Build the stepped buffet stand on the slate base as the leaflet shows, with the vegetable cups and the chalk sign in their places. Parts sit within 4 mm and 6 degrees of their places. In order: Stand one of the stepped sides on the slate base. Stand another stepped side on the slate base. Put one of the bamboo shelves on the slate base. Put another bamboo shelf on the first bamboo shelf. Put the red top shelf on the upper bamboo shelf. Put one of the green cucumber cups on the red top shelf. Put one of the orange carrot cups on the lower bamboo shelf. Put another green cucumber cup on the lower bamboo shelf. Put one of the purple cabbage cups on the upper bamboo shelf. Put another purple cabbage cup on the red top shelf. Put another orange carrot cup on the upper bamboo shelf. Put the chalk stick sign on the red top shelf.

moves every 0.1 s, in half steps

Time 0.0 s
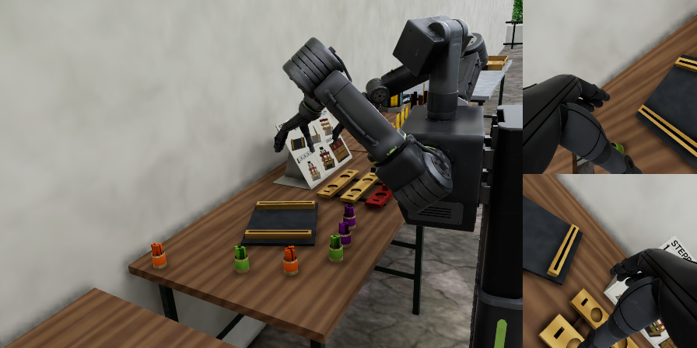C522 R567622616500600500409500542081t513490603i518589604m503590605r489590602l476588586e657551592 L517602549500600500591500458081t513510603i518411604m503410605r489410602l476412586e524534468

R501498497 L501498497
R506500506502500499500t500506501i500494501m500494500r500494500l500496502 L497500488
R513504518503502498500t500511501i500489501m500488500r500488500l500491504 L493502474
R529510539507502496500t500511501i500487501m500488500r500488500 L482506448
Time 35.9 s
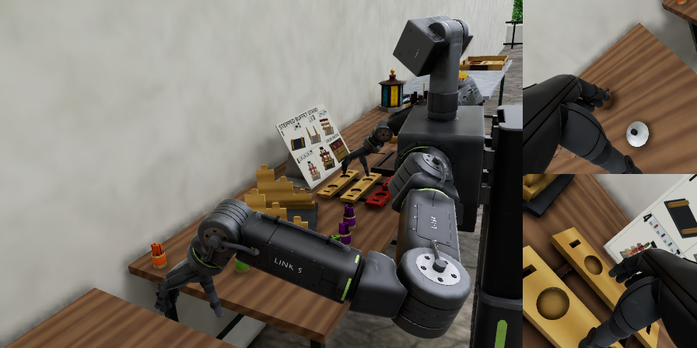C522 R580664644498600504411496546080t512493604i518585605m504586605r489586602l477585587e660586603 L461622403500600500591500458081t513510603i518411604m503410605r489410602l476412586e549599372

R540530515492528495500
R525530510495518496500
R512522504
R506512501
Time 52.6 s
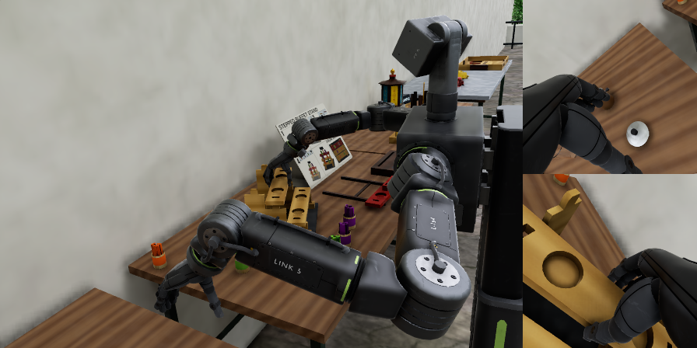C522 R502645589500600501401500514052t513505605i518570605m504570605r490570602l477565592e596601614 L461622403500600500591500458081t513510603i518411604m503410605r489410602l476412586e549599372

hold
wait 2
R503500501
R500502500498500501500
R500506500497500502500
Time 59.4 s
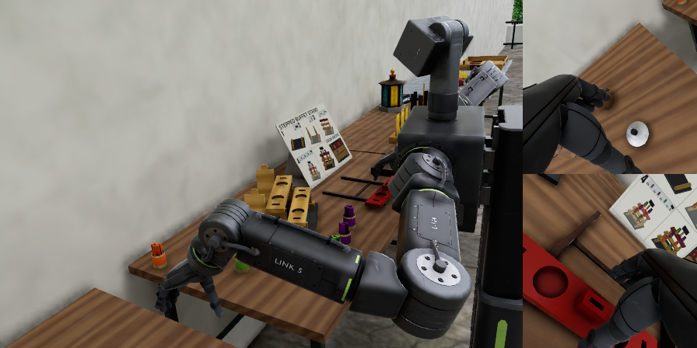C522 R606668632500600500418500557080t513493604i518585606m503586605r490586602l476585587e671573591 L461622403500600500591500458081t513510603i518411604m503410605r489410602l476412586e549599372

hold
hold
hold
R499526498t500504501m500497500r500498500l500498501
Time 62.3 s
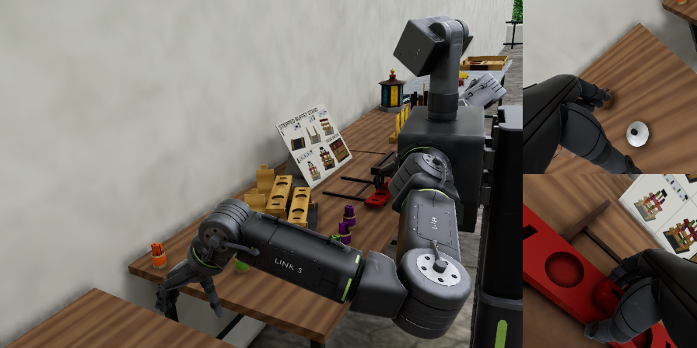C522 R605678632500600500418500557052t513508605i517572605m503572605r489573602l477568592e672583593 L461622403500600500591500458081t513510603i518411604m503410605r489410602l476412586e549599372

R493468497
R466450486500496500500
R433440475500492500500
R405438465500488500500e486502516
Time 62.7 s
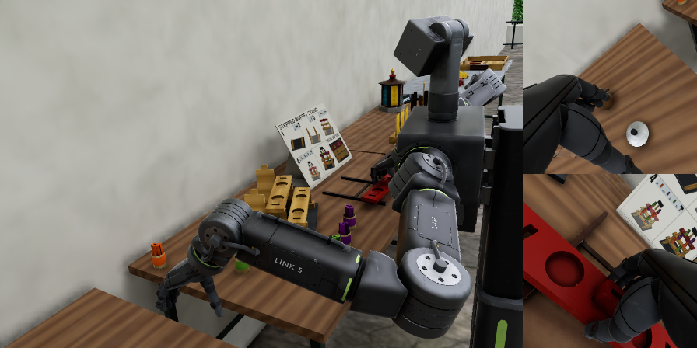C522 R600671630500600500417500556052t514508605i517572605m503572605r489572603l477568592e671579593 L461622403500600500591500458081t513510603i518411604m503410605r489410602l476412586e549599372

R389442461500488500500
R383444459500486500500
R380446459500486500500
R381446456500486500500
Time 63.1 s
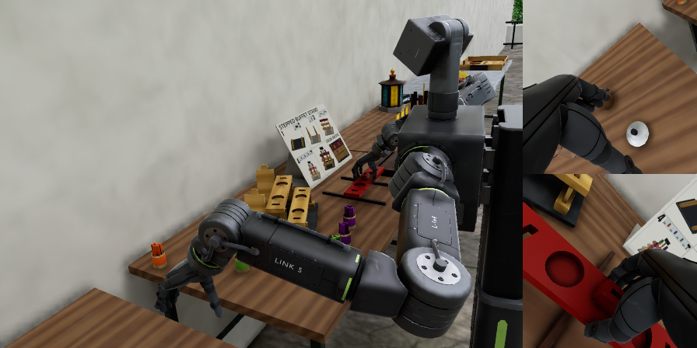C522 R581661623501600500413501549052t514508605i517572605m503572605r489572603l477568592e666582598 L461622403500600500591500458081t513510603i518411604m503410605r489410602l476412586e549599372

R381446456500486500500t501539489m501488498
R381446456499486503500
R381446456499486503500
R381446456499486503500
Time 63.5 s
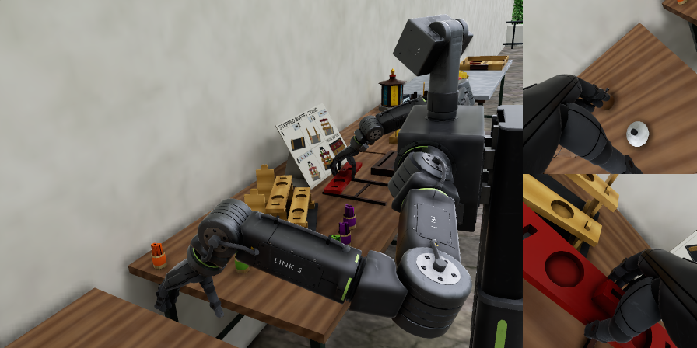C522 R560652616500600500409501542052t513508605i517572605m503572605r489572603l477568592e654588607 L461622403500600500591500458081t513510603i518411604m503410605r489410602l476412586e549599372

R381444456501486502500
R381444456500486500500
R381444456500486500500
R381446456501484502500
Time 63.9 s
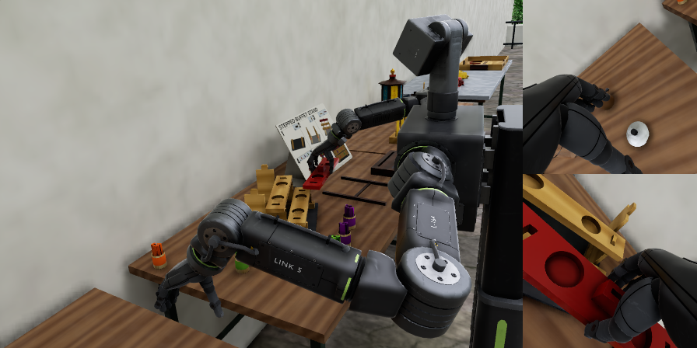C522 R539643609501600500406501534052t513508605i517572605m503572605r489572603l477568592e635593615 L461622403500600500591500458081t513510603i518411604m503410605r489410602l476412586e549599372

R381444456501484502500
R384444457501486502500t500539489e374508510
R384444457499486503500e371500500
R382446458499486503500e373494492
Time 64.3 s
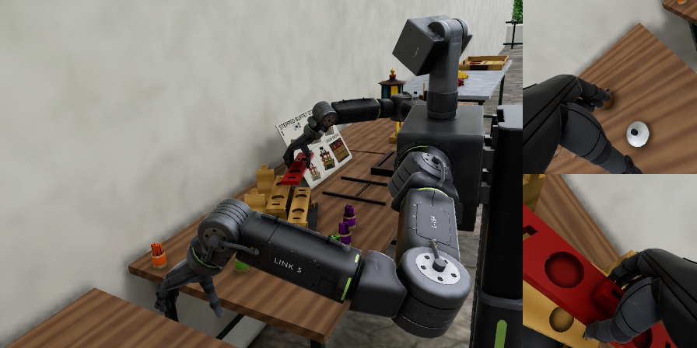C522 R518634601501600500403501526052t512508605i517572605m503572605r489573603l477568592e613595617 L461622403500600500591500458081t513510603i518411604m503410605r489410602l476412586e549599372

R381446456501486502500e369488482
R382448458501486502500e374484475
R385458458501486502500
R402492467501488502500
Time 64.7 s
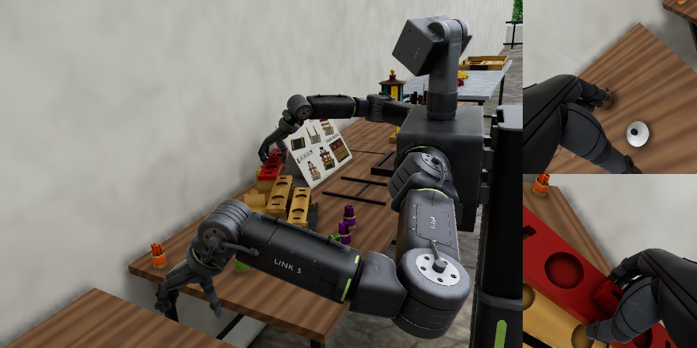C522 R498626594501600500402501517052t512508605i517572605m503572605r489573603l477568592e592593613 L461622403500600500591500458081t513510603i518411604m503410605r489410602l476412586e549599372

R423526477
R452542490499496503500
R477540498
R494526501
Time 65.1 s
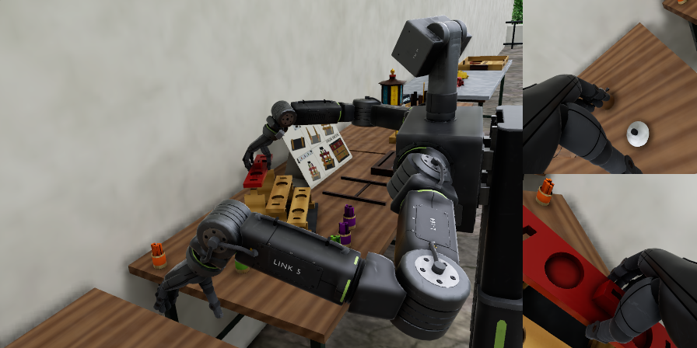C522 R486631591501600499401501514052t512508605i517572605m503572605r489573603l477568592e582595609 L460622403500600500591500458081t513510603i518411604m503410605r489410602l476412586e549600372

R502512503501500502500
hold
hold
hold
hold
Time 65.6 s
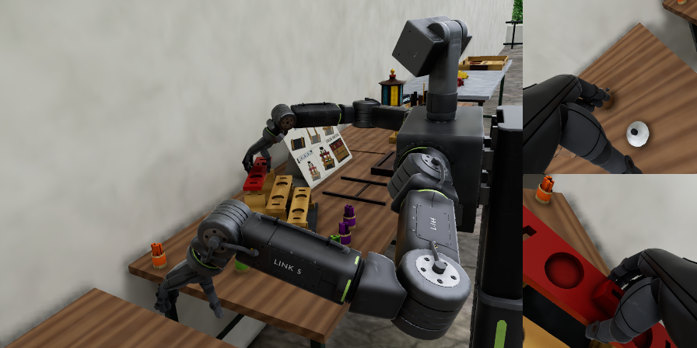C522 R486632591500600500401500514052t512508605i517572605m503572605r489573603l477568592e582596609 L461622403500600500591500458081t513510603i518411604m503410605r489410602l476412586e549600372

hold
R506498501
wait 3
Rt503538489r501494499
R504502502500502500500
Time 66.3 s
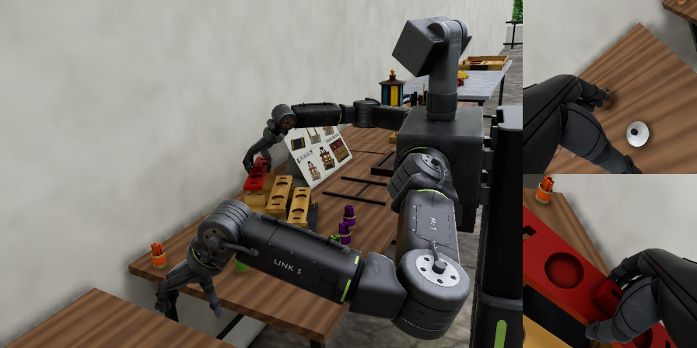C522 R487632591500600500401500514052t512508605i517572605m503572605r489573602l477568592e582596609 L461622403500600500591500458081t513510603i518411604m503410605r489410602l476412586e549599372

R502506503501502502500
R502510503
R503510501
R503510501500502500500
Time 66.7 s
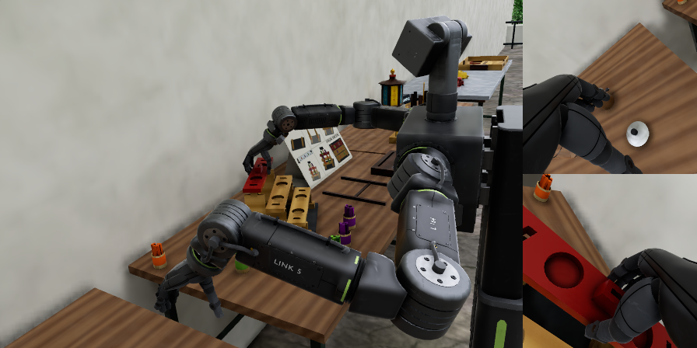C522 R486634592499600500401499515052t513508605i517572605m503572605r490572602l477568592e582597609 L461622403500600500591500458081t513510603i518411604m503410605r489410602l476412586e549599372

R503510501
R503510501
R503512501
R503512501
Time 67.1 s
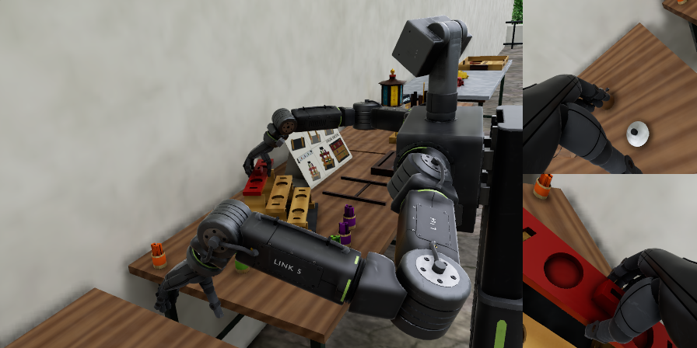C522 R486636592500600500401500515052t513508605i517572605m503572605r490572602l477568592e582598609 L461622403500600500591500458081t513510603i518411604m503410605r489410602l476412586e549599372

R503512501
R503512501
R503512501
R503510501
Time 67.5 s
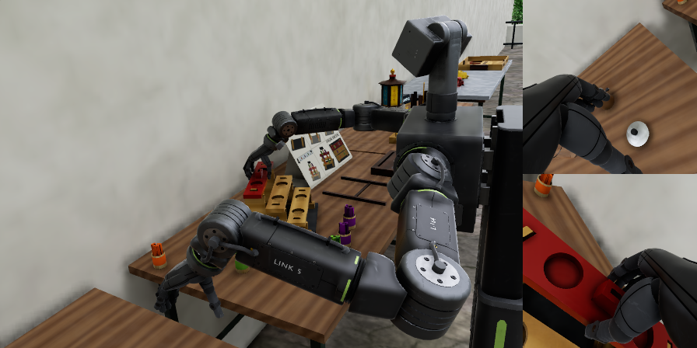C522 R486638591500600500401500515052t513508605i517572605m504572605r490573602l477568592e582599609 L461622403500600500591500458081t513510603i518411604m503410605r489410602l476412586e549600372

R503510501
hold
hold
hold
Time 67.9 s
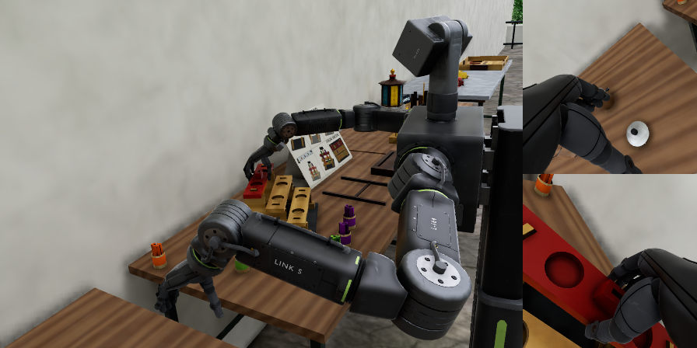C522 R486639591500600500401500515052t513508605i517572605m504572605r490573602l477568592e582599609 L461622403500600500591500458081t513510603i518411604m503410605r489410602l476412586e549599372

hold
Rt501521497i500488499m500494499r500497500
Rt500501500i500500501m500499500r500500501
R503502501t500499500i500501500m500501500r500501500l500501500
R504500500t500499500i500501500m500502500r500502500l500502500
R504498500t500499500i500502500m500502500r500502499l500503500
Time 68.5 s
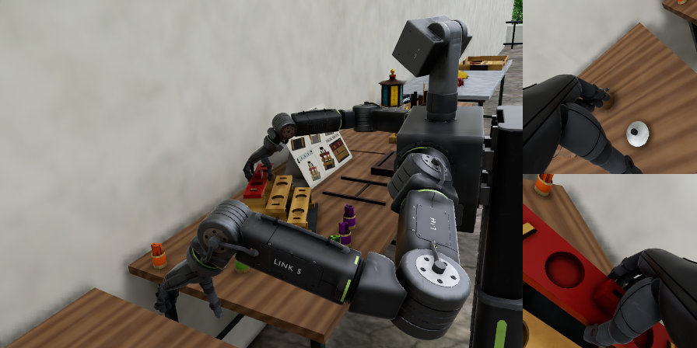C522 R486640591500600500401500515057t512505604i517574605m503574605r490574602l477569592e582600609 L461622403500600500591500458081t513510603i518411604m503410605r489410602l476412586e549599372

R504494502t500498500i500503500m500503500r500503500
R504486502t500491499i500508500m500508500r500508500l500508499
R503476501t500491500i500509500m500510500r500509500l500511497
R503454501t500494500i500506500m500506500r500506500
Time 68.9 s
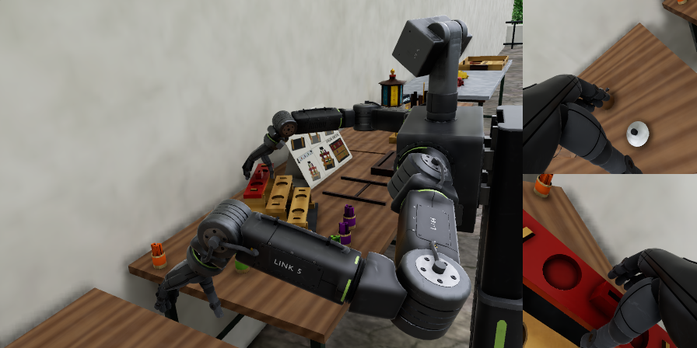C522 R486637591500600500401500516075t512496604i517584606m503583605r490583602l477579590e582599609 L461622403500600500591500458081t513510603i518411604m503410605r489410602l476412586e549599372

R503434501i500500499m500501500r500501500l500505498
R503434501t500501500i500497500m500498500e498468501
R503448501r500498500
R503472501r500499500
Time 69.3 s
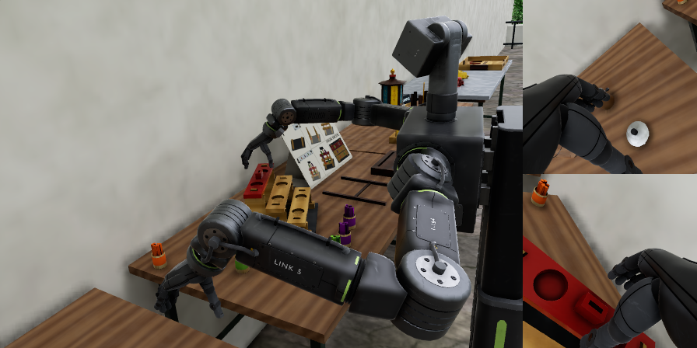C522 R486627591500600500401500515073t512497604i517581606m503582605r490582602l476582589e582594609 L461622403500600500591500458081t513510603i518411604m503410605r489410602l476412586e549600372

R503486501
hold
hold
hold
R500500486t500505500i500496500m500495500r500495500l500496502
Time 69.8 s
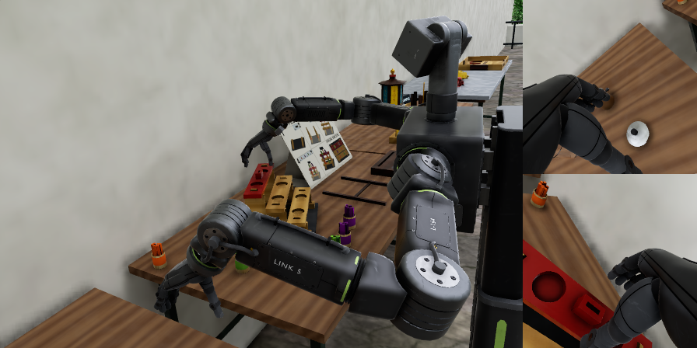C522 R486626591500600500401500515072t512497604i517581606m503582605r490582602l476582589e582593609 L461622403500600500591500458081t513510603i518411604m503410605r489410602l476412586e549600372

R495504465500498500500
R487508433500496500500m500496500
R478510403500494500500t500509501i500497500m500498500
R473512380500494500500t500501500i500499500
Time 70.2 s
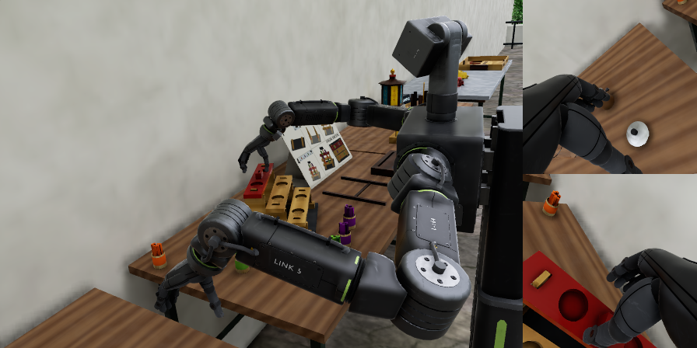C522 R483628579500600500401500513059t512505605i517576606m503577605r490577602l476579590e577594607 L461622403500600500591500458081t513510603i518411604m503410605r489410602l476412586e549600372

R473512369500494500500t500499500e431504453
R472512364498494501500e431498449
R472512364498494501500e429486443
R471514365498494501500e431480437
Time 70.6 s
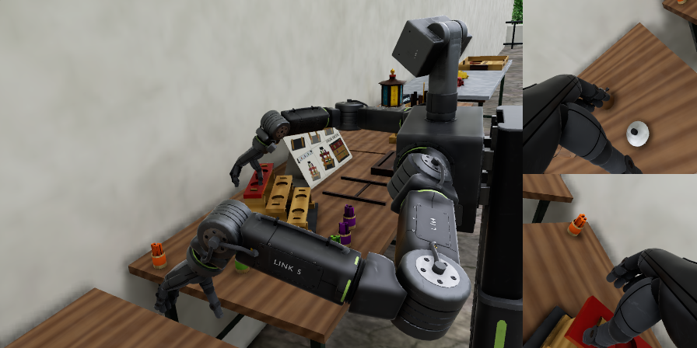C522 R478630556500600500400500510061t512503605i517576606m503577605r490577602l476578590e565594599 L461622403500600500591500458081t513510603i518411604m503410605r489410602l476412586e549600372

R472518367500494500500e430490428
R473530369500494500500e434506423
R475548376500494500500e440518422
R479570391498494501500
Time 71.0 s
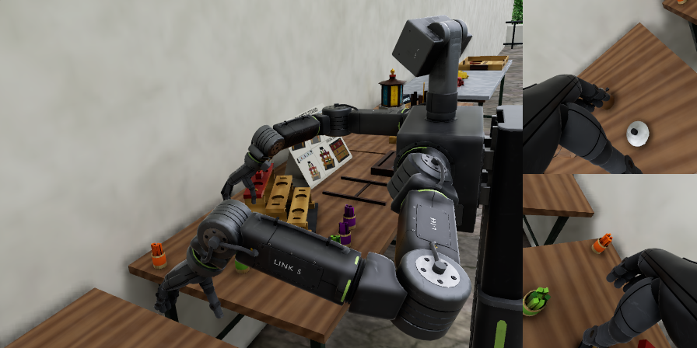C522 R473636534501600500400501506061t512502605i517576606m503577605r490577602l476578590e554593586 L461622403500600500591500458081t513510603i518411604m503410605r489410602l476412586e549599372

R482590410
R488604435
R493608458
R499588479
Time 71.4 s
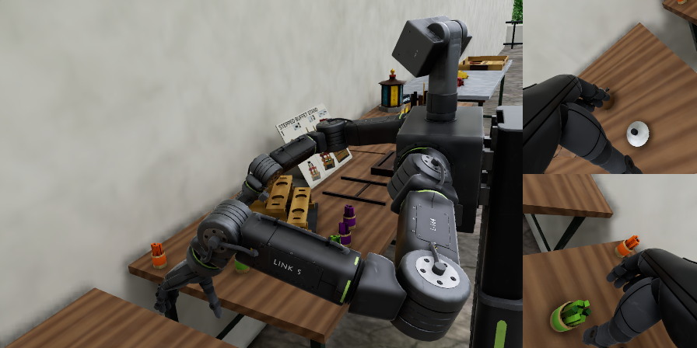C522 R470654522500600500400501505061t512502605i517576606m503577605r490577602l476578590e548602576 L461622403500600500591500458081t513510603i518411604m503410605r489410602l476412586e549600372

R502564492501498502500
R503534498
hold
hold
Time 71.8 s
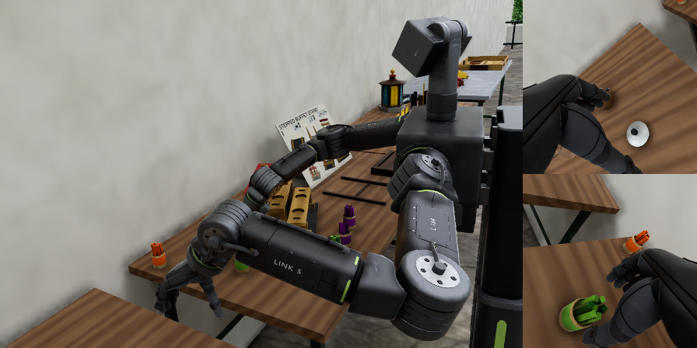C522 R470660522500600500400500504061t512502605i517576606m503577605r490577602l476578590e548607574 L461622403500600500591500458081t513510603i518411604m503410605r489410602l476412586e549600372

hold
hold
R503518501t500504500i500496500m500495500r500495500l501495501
R503540501
R503562501t500504500i500496500m500495500r500495500l500496501
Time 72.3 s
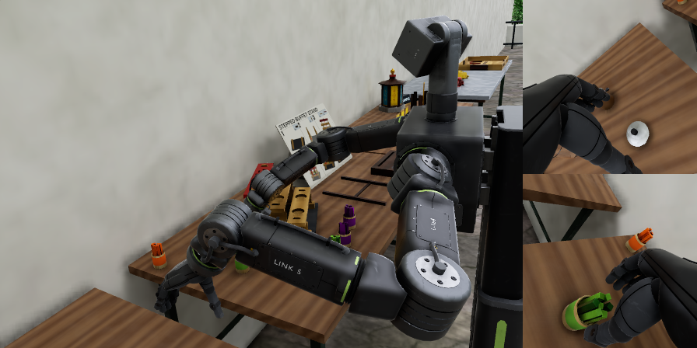C522 R470664522500600500400500504055t512506605i517573606m503572605r490573602l477574592e548609573 L461622403500600500591500458081t513510603i518411604m503410605r489410602l476412586e549600372

R503570501t500504500i500496500m500495500r500495500l500495500
R503562501t500504500i500496500m500495500r500495500l500495500
R503546501498500501500t500504500i500496500m500495500r500495500l500496500
R504526500t500504500i500496500m500495500r500495500l500495500
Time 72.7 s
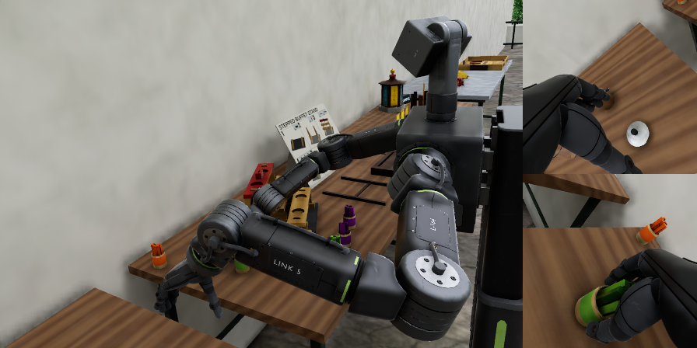C522 R470674522500600500400500504045t512510605i517568606m504566605r490567602l477568592e549615571 L461622403500600500591500458081t513510603i518411604m503410605r489410602l476412586e549600372

Rt500504500i500495500m500495500r500495500l500495500
R503502501500500500500t500504500i500495500m500495500r500495500l500496500
Rt500504500i500494500m500495500r500495500l500495500
Rt500501500i500494500m500495500r500495500l500495500
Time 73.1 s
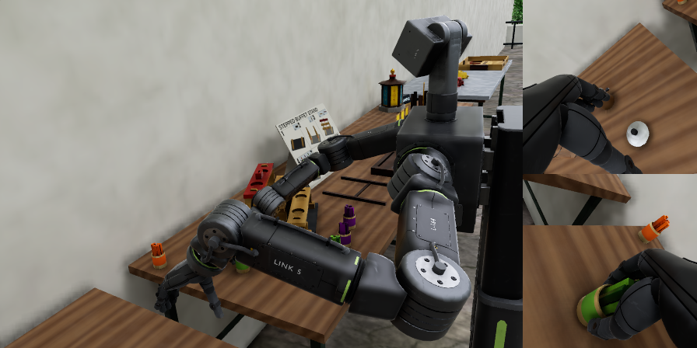C522 R470675522500600500400500504036t512513605i517562606m504561606r490561602l477562592e549616571 L461622403500600500591500458081t513510603i518411604m503410605r489410602l476412586e549600372

Rt500499500i500494500m500500499r500495500l500495500
Rt500504499i500498499m500499499r500495500l500496500
Rt501511498i500498499m500499499
Rt501513498i500497499m500497500
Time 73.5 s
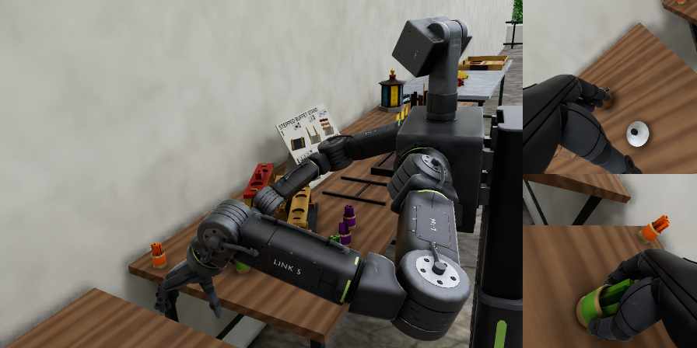C522 R470675522500600500400500504035t513514604i517561605m503561605r490555602l477557592e549616571 L461622403500600500591500458081t513510603i518411604m503410605r489410602l476412586e549600372

Rt501510499i500495499
Ri500494499m500495499
hold
R503490501
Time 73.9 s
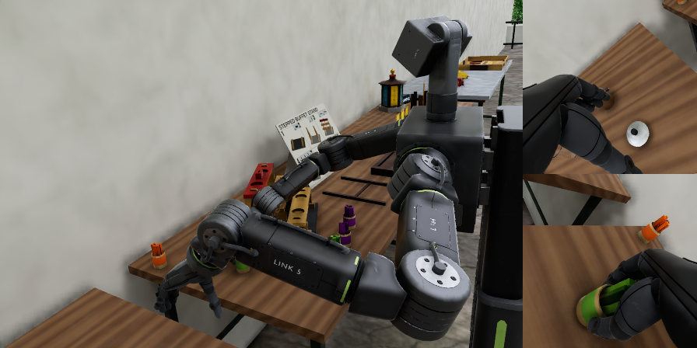C522 R470675522500600500400500504035t513514604i518561605m503561605r490555602l477557592e549616571 L461622403500600500591500458081t513510603i518411604m503410605r489410602l476412586e549600372

R503476501
R503450501
R503420501
R504394502
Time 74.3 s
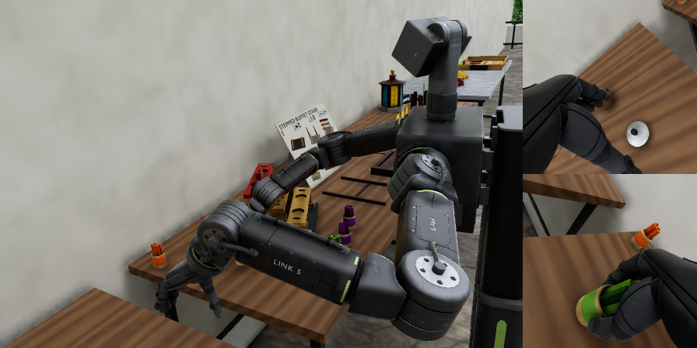C522 R470666522500600500400500504035t513514604i518561605m503561605r490555602l477557592e549613572 L461622403500600500591500458081t513510603i518411604m503410605r489410602l476412586e549600372

R502378503e491436515
R504372507t500511499i500494499e494432518
R507372515500498500500t500513498i500493499e499432522
R511376529500494500500t500514498m500495499e505438527
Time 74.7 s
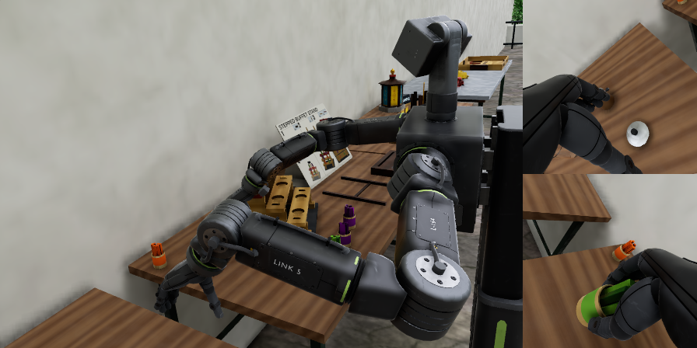C522 R471645523500600500400500504034t513514604i518561605m503561605r490555602l477557592e548602576 L461622403500600500591500458081t513510603i518411604m503410605r489410602l476412586e549599372

R515382547500490500500e516424542
R519394566500486500500i499492498e528424553 Le500500500
R525410586500482500500m500494498e542440564
R528432603500478500500e553466571
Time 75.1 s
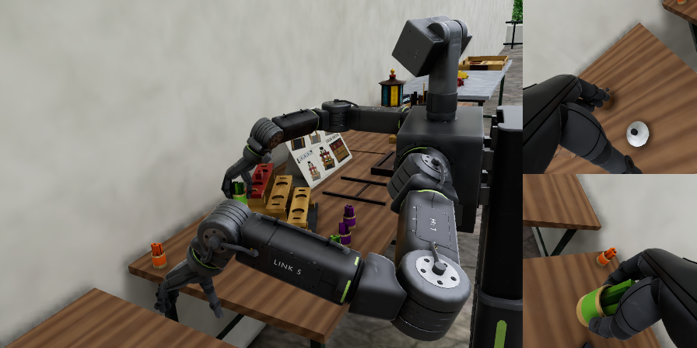C522 R473627534499600500400499495034t512514605i517561605m503561605r490555602l477557592e553590585 L461622403500600500591500458081t513510603i518411604m503410605r489410602l476412586e549600372

R531452615500476500500e561482573
R532468621501474502500
R535480624501474502500
R535486624501474502500
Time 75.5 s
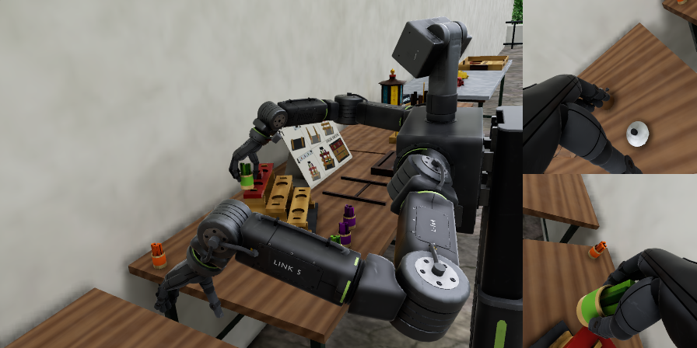C522 R479622555499600500402499480034t512514605i517560605m503561605r490555602l477557592e564588598 L461622403500600500591500458081t513510603i518411604m503410605r489410602l476412586e549600372

R535490624501474502500
R531502615501476502500
R528520598503480501500
R521534569502486499500
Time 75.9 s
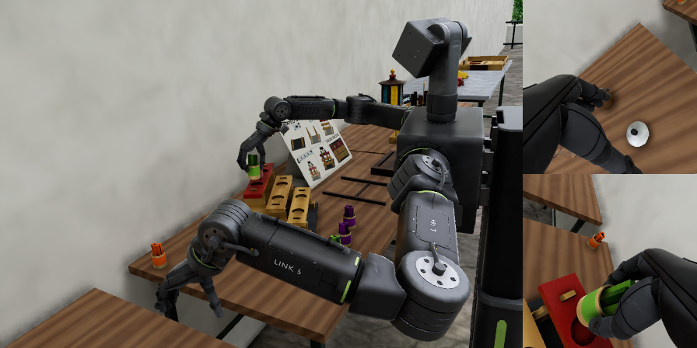C522 R483623574498600501406498467034t512514605i517560605m503561605r490555602l477557592e575591606 L461622403500600500591500458081t513510603i518411604m503410605r489410602l476412586e549600372

R513538539
R507528515500496500500t501512498i500494499
Rt501509499i500495500m501496499
R503506501
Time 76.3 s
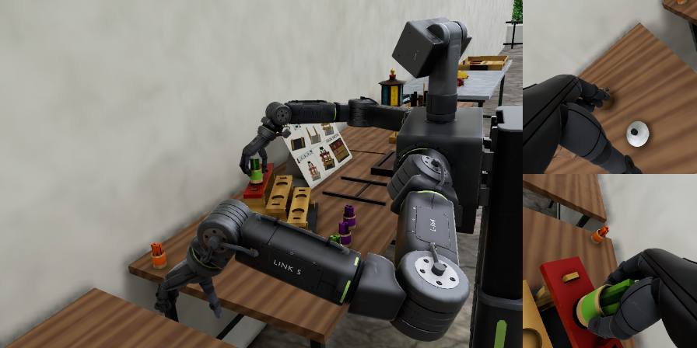C522 R484628577498600501407498464034t513514605i517561606m503561605r490555602l477557592e577594607 L461622403500600500591500458081t513510603i518411604m503410605r489410602l476412586e549600372

R503500501i500494499
hold
hold
R501506502499500498500
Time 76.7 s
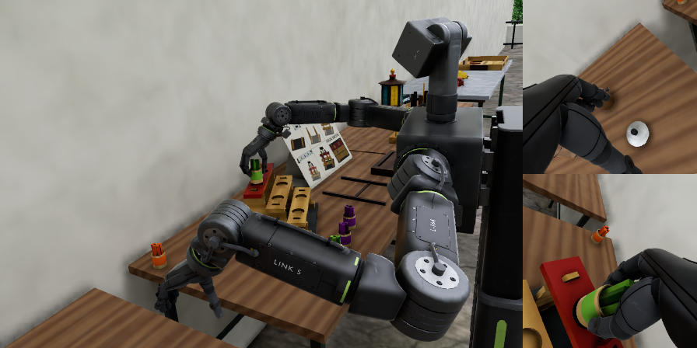C522 R484628577498600501407498464034t513514605i517560606m504561605r490555602l477557592e577594607 L461622403500600500591500458081t513510603i518411604m503410605r489410602l476412586e549600372

R498514501
R498518501
R501520502499500498500
R503518501
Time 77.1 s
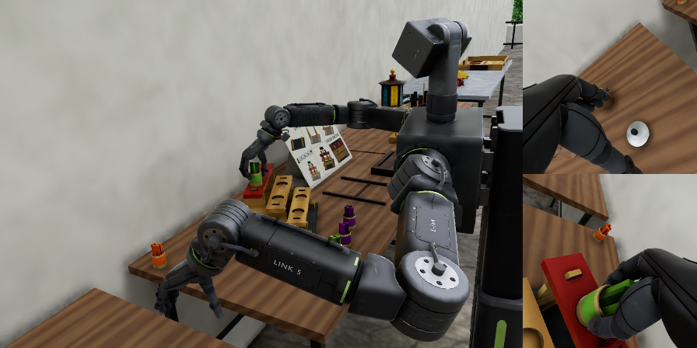C522 R484631577499600500407499464034t513514605i517560606m504561605r490555602l477557592e577596607 L461622403500600500591500458081t513510603i518411604m503410605r489410602l476412586e549600372

R503516501
R503510501
hold
Rt501512498m500495499
Rt501513498i500494499
